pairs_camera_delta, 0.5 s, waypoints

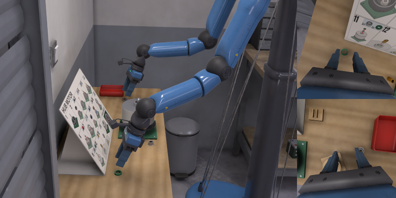R -109 -39 1951, -39 87 30, -30 -43 85, 52. L -104 222 1409, -43 84 32, -13 -40 91, 42. Base. Camera 838, 3 -91 -41

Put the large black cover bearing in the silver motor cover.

R: position x=-19 y=+12 z=+66 rotation rx=-3.1 ry=+4.5 rz=+5.1 | L: position x=-10 y=+22 z=+1 rotation rx=+0.3 ry=-4.0 rz=-0.6 | base forward=+0 left=+0 turn_left=+0.0
